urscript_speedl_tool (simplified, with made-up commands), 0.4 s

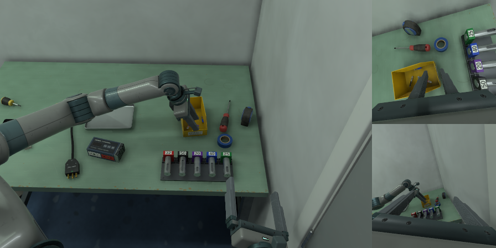R 180 789 492, 4 7 100, 90 42 -6, 128. L 39 1000 939, 37 92 14, -1 15 -99, 40. Camera 1081, 0 73 68, 100 0 0

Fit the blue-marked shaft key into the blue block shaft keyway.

right: speedl(in_tool([0.000, 0.000, 0.000, 0.00, 0.00, 0.00]), a=5)
right: rq_move(0)
left: speedl(in_tool([-0.024, 0.010, 0.079, -0.15, -0.01, -0.28]), a=5)
left: rq_move(195)
